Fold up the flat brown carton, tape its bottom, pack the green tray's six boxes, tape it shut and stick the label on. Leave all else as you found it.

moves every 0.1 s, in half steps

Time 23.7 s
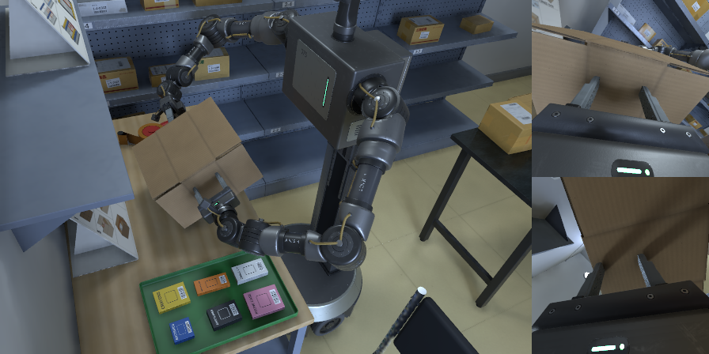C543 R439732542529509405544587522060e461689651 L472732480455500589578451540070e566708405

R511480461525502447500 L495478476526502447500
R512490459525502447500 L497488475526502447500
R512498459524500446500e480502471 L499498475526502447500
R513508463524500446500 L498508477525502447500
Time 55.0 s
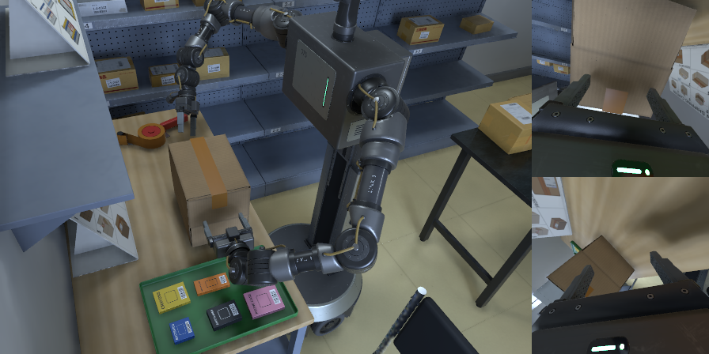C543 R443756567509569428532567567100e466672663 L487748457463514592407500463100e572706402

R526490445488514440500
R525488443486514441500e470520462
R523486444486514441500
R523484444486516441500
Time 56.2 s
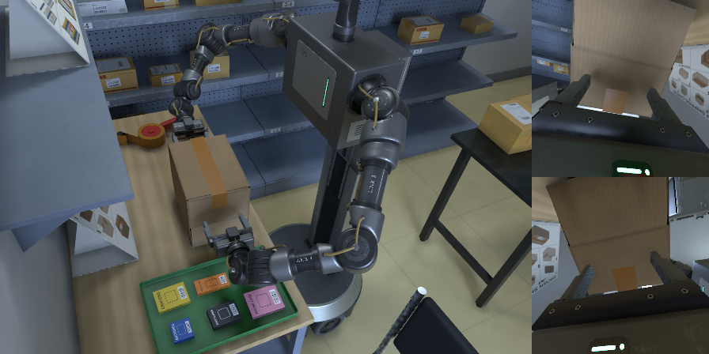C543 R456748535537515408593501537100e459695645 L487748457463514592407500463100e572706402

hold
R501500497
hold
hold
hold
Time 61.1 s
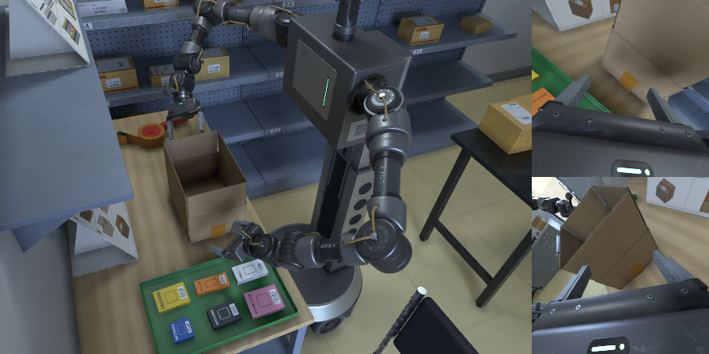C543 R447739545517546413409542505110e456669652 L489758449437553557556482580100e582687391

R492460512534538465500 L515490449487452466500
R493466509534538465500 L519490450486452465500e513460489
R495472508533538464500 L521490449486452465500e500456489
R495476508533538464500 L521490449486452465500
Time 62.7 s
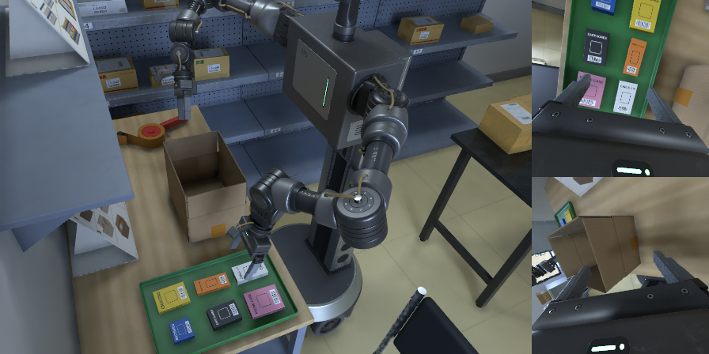C543 R445726550507581441466557575110e453650649 L502751421469594486458500591100e564663391

hold
hold
L515506494502500495503
L533516485506502487500
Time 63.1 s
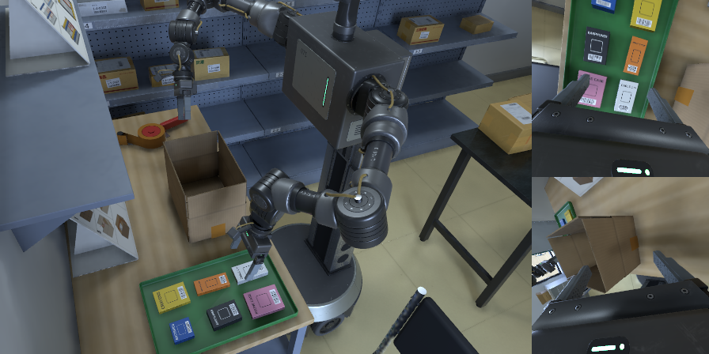C543 R445726550507581441466557575110e453650649 L503752420471595487458500591103e564663391

L556526472508502477500e530496488
L570532464513504472500e531494492
L582542457515504466500e535500491
L584552457516504464500e528512494
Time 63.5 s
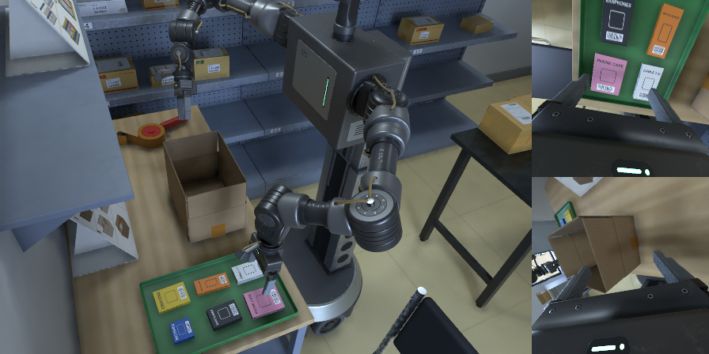C543 R445726550507581441466557575110e453650649 L515758414487599494461500592103e571663389

L563564469511502472500
L532568483
L511552496500500496500
L502526499
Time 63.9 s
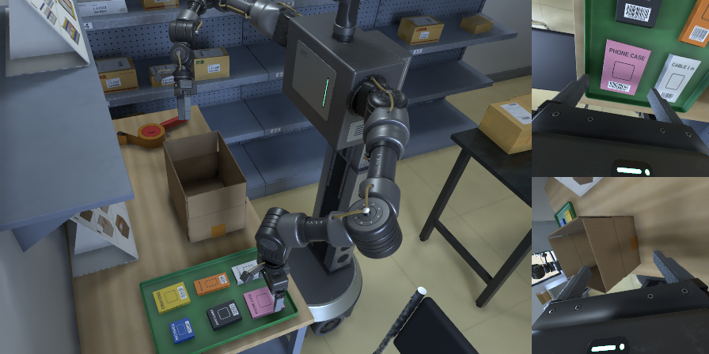C543 R445726550507581441466557575110e453650649 L524770410500600500461500592103e572669389

L500508500500500500500
hold
hold
hold
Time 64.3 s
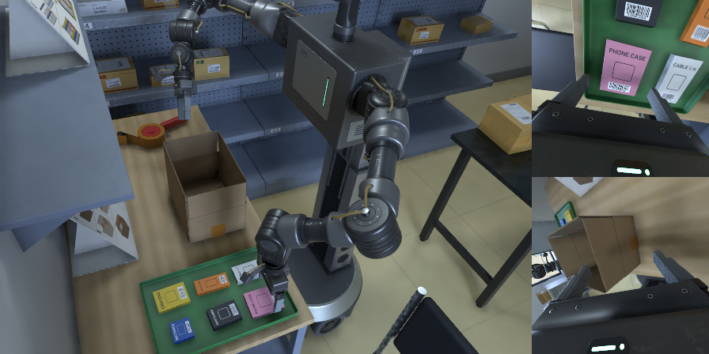C543 R445726550507581441466557575110e453650649 L524771410500600500461500592103e572670389

L500518500500500500495
L501538502
L501546504
L501540502
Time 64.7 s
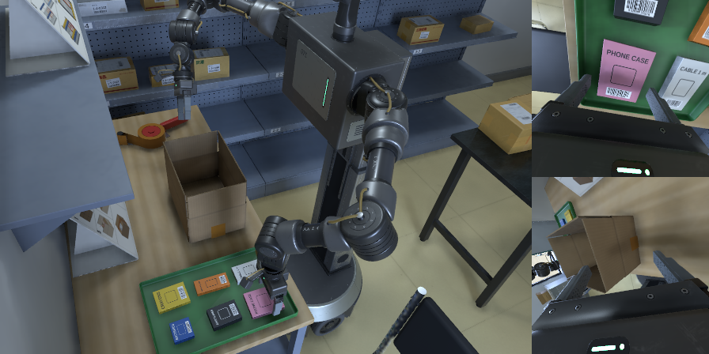C543 R445726550507581441466557575110e453650649 L524778410500600500462500592098e570673390

L503530501
L502522499500500500492
L500512500
L500506500500500500492
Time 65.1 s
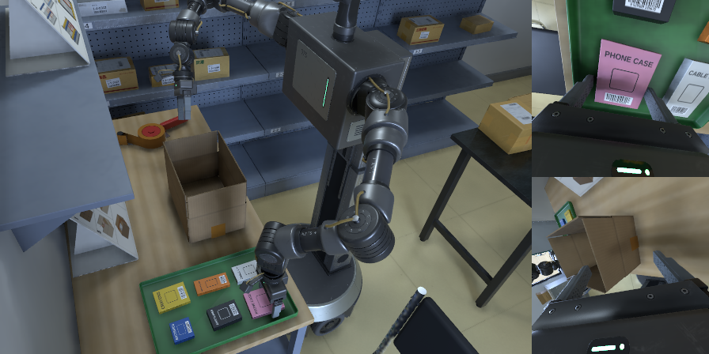C543 R445726550507581441466557575110e453650649 L524782410500600500462500592083e569676391

hold
L500500500501500502492
hold
L500492500500500500500
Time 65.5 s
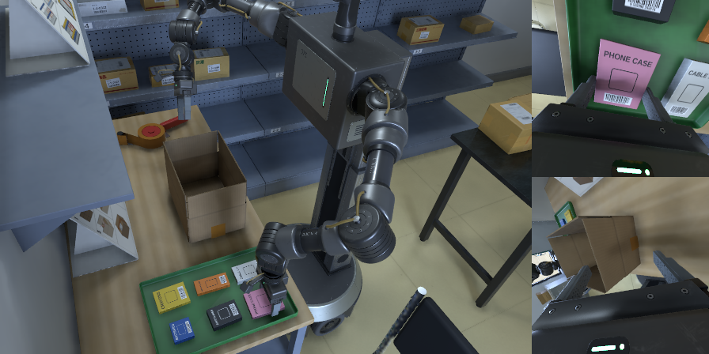C543 R445726550507581441466557575110e453650649 L524782410500600500462500592079e570676391

L500460500500500500492
L499422503
L492402512500500500492
L480404527e484444498
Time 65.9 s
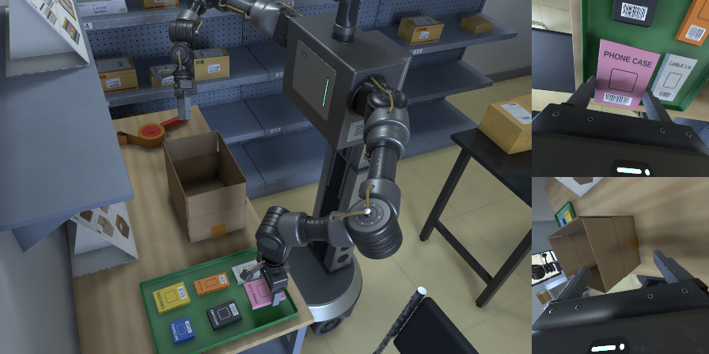C543 R445726550507581441466557575110e453650649 L524767412499600500461500592078e572670389

L465410548
L451414566
Re500502500 L442416578e420440525
L440416583500498500500e409420536
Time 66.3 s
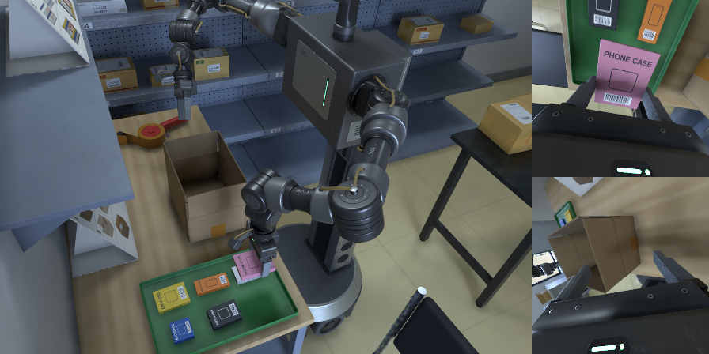C543 R445726550507581441466557575110e453650649 L515752422500600500461500592078e561659392

L440416583e410412544
L440418583e411416554
L442418583501498497500e418418560
L441420585e424426564
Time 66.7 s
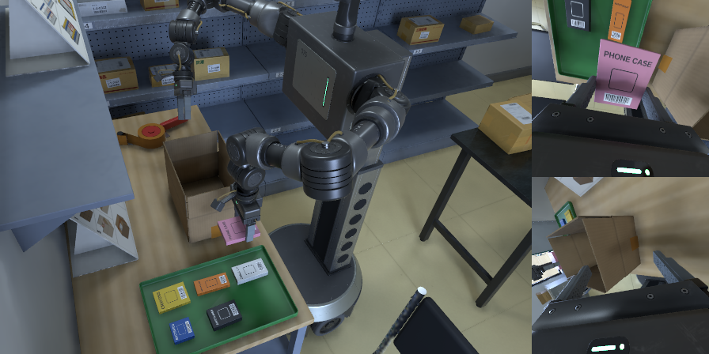C543 R445726550507581441466557575110e453650649 L502734441500600500460500592078e544642401

L443430591e427446567
L445440596e430444574
L447452602500498500500e430444585
L450462609e430456590
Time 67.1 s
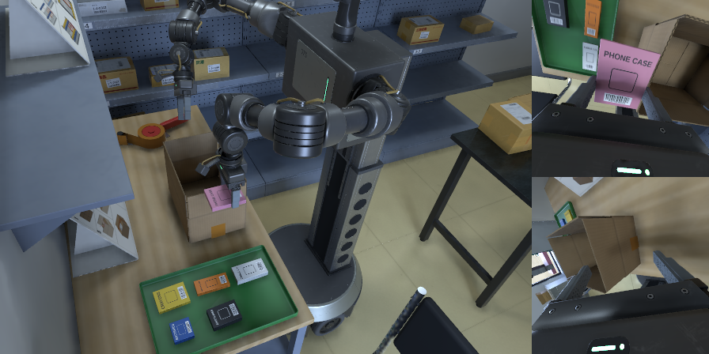C543 R445726550507581441466557575110e453650649 L491722460501600500459501591078e529630416

L451480616e430482590
L451494616e430500591
L452512609e435512592
L456520597e445518584
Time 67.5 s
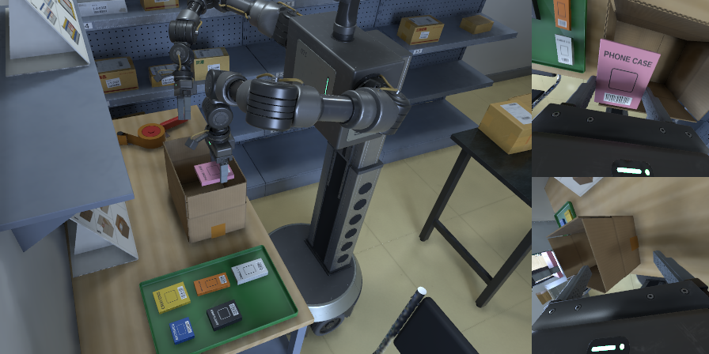C543 R445726550507581441466557575110e453650649 L481722483501600500459501591078e515628435

L470520567e463516559
L485510534
L495502510
hold
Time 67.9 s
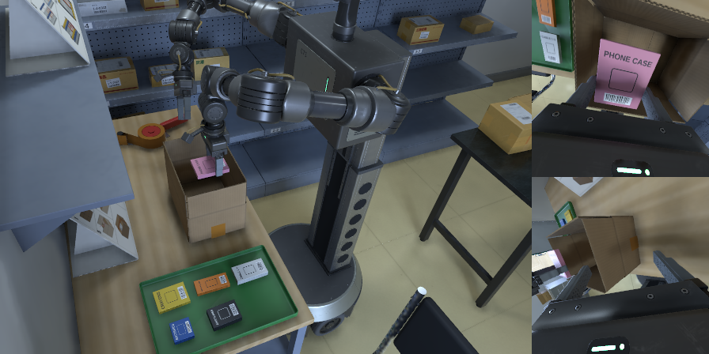C543 R445726550507581441466557575110e453650649 L478724490500600500459500591078e510631444

hold
hold
hold
L502514499
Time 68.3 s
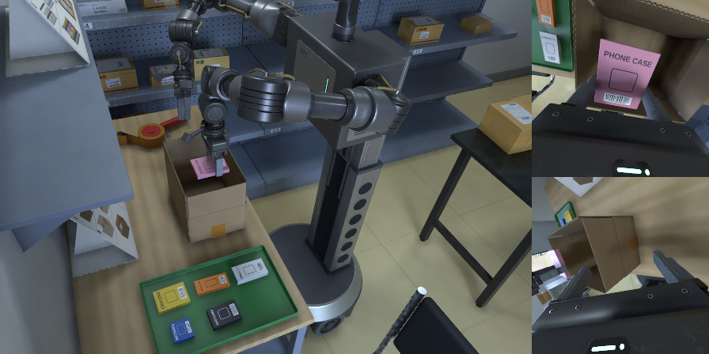C543 R445726550507581441466557575110e453650649 L477724490500600500459500591078e510631444

L502532499
L502554499
L499570498
L500590500
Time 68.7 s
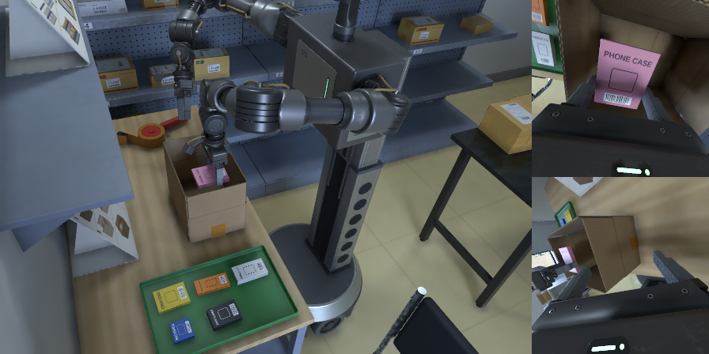C543 R445726550507581441466557575110e453650649 L478736490501600500459500591078e508638444

L500604500
L500612500
L500614500e487582511
Re499498498 L502616499e491582514
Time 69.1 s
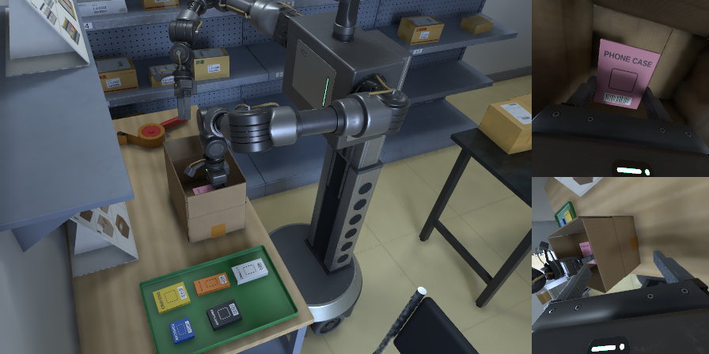C543 R445726550507581441466557575110e453650649 L478758490501600500459500591078e505654446

L502612499e495584515
L500600500e501574513
L500582500e502562512
L500560500e499544515
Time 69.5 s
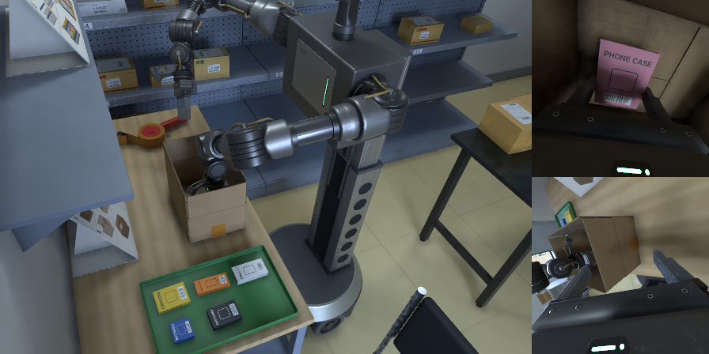C543 R445726550507581441466557575110e453650649 L478777490501600500459500591078e504669449

L503540501501500502512
L500520500
hold
hold
hold
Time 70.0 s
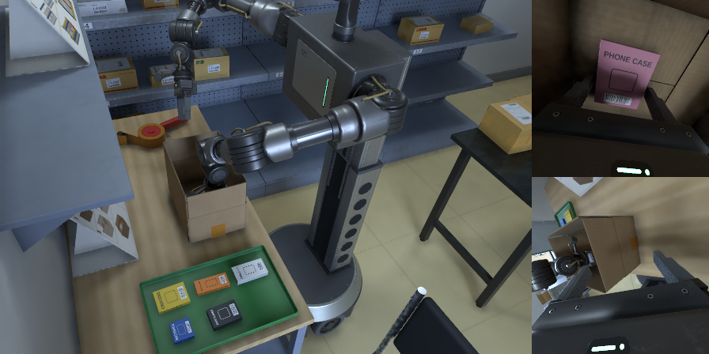C543 R445726550507581441466557575110e453650649 L478781490500600500459500591090e504673450

hold
L500468500
L500436500
L500402500
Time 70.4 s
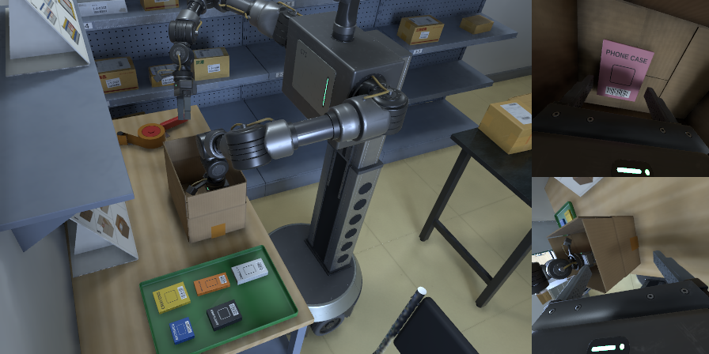C543 R445726550507581441466557575110e453650649 L477775490500600500459500591090e504669448

L502386499
L500372500
L500368500e509396490
L501366497
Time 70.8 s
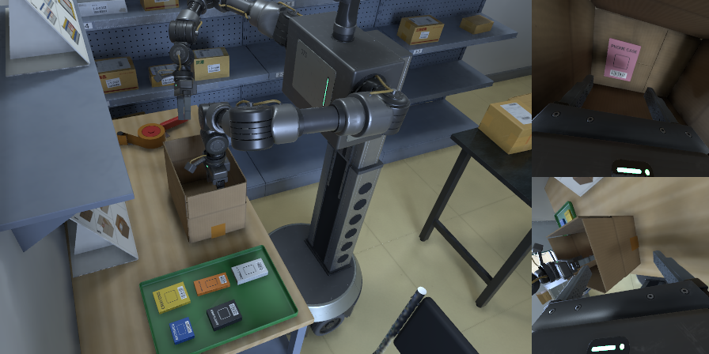C543 R445726550507581441466557575110e453650649 L478748490499600500459500591090e505651445

L505368492
L514380471
L525396447499500498492
L535424420
